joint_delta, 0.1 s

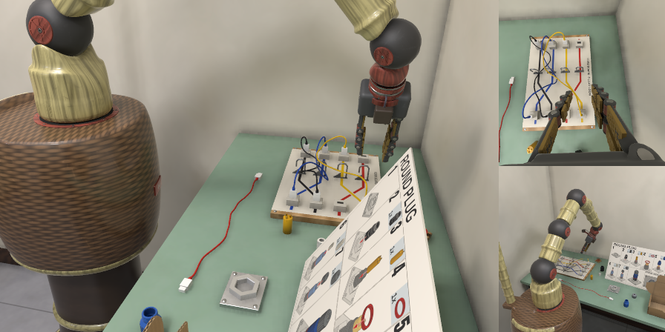R joints 13 46 1 90 37 50 61, 706 -30 153, 8 45 -89, 98 -19 0, 42. Torso joints 254. Camera 468 -887 531, -4 89 -45, 100 4 0

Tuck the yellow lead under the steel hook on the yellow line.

R496495502507498491503478
